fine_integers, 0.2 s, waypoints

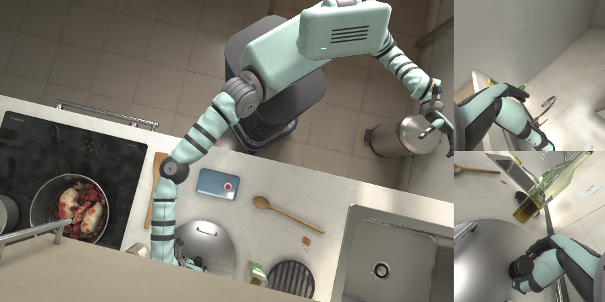R 474 -650 58, -1 -1 -100, 91 41 -1, 47, tips 12 10 104, 18 69 106, 3 69 105. L 510 210 216, 43 -89 17, -89 -44 -7, 81, tips 13 10 103, 18 -89 104, 3 -89 105. Base. Camera 263 -399 1046, -8 5 -100, 51 86 0
47378,-65018,5763,-17092,-26345,154,4682,1234,952,10438,1750,6923,10572,293,6864,10504,50991,20963,21609,13633,-9263,16859,8060,1270,1026,10333,1784,-8897,10429,340,-8945,10526,0,0,0

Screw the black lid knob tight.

47448,-65029,5654,-17211,-26242,151,4451,1241,1212,10438,1751,6730,10522,344,6615,10502,51058,20905,21588,13626,-9262,16860,8060,1269,1025,10334,1784,-8896,10429,340,-8945,10527,0,0,-2
